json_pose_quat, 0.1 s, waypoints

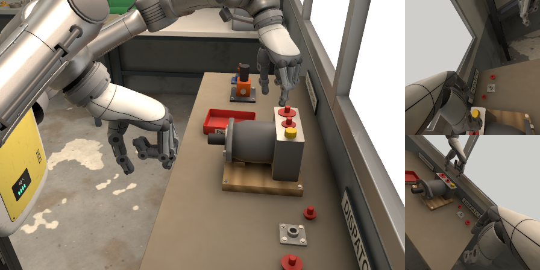R 435 -201 263, 0 0 -100, 100 9 0, 27, tips 14 21 134, 17 81 135, 7 47 80, -11 43 72. L 691 56 252, -1 0 -100, -42 91 0, 31, tips 13 -18 134, 16 -84 135, 7 -47 80, -10 -43 71. Base. Camera 506 -654 595, 3 85 -53, 100 -4 -1
{"right": {"position": [0.435, -0.201, 0.263], "rotation": [0.001, 0.674, 0.739, 0.001], "gripper": 0.027, "thumb": [0.014, 0.021, 0.134], "index": [0.017, 0.081, 0.135], "middle": [0.007, 0.047, 0.080], "ring": [-0.011, 0.043, 0.072]}, "left": {"position": [0.691, 0.056, 0.252], "rotation": [0.003, 0.213, -0.977, 0.000], "gripper": 0.031, "thumb": [0.013, -0.018, 0.134], "index": [0.016, -0.084, 0.135], "middle": [0.007, -0.047, 0.080], "ring": [-0.010, -0.043, 0.071]}, "base": [0.000, 0.000, 0.000]}

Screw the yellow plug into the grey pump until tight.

{"done": true}
